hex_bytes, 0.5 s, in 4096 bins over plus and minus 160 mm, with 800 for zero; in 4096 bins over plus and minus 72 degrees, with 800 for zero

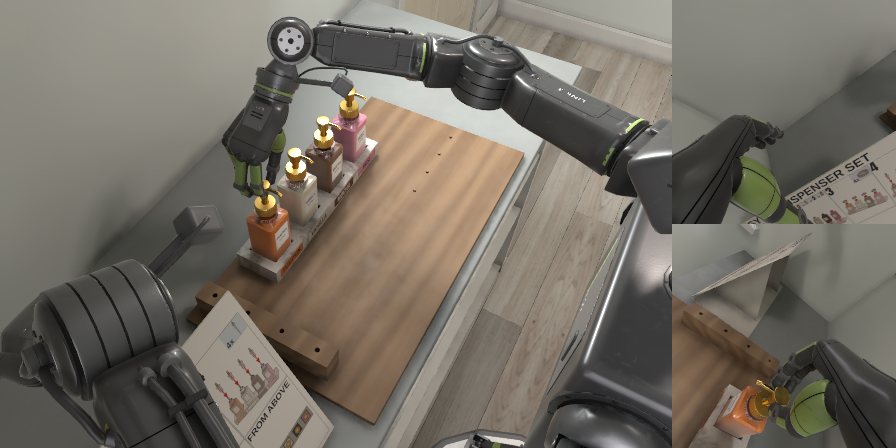R -118 719 657, -4 100 -6, -51 -7 -86, 16, tips 15 31 124, 24 61 125, 5 63 125, -10 43 55, -22 42 51. L -215 509 242, 0 100 0, 86 0 -51, 96, tips 15 12 123, 21 -106 124, 4 -106 125, -13 -107 122, -28 -104 102. Base. Camera 920, -1 78 63, 100 1 0

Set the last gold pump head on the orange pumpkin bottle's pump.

7FC8027DC7FD8077F6C647F66FB84A8138908247FF88C8278008008008008008007FF7FC802800800800000800800800800800800800800800800800800800800800800800800
